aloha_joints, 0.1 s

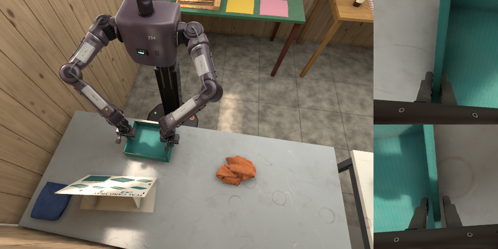R joints 78 24 -120 84 -54 -7 -29, 451 -127 35, -1 0 -100, 0 -100 0, 24. L joints 76 27 -117 84 -55 -10 -33, 448 142 26, 0 1 -100, 0 -100 -1, 11. Torso joints 833. Base. Camera 924 356 1231, -46 -10 -88, -17 99 -3
[1.318, 0.474, -2.049, 1.468, -0.965, -0.176, -0.571, 0.10, 1.368, 0.424, -2.097, 1.470, -0.951, -0.126, -0.514, 0.22, 0.833, 0.000, 0.000, 0.000]

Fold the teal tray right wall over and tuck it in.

[1.339, 0.493, -2.040, 1.504, -0.983, -0.178, -0.560, 0.18, 1.386, 0.435, -2.088, 1.497, -0.969, -0.126, -0.502, 0.22, 0.833, 0.000, 0.000, 0.000]
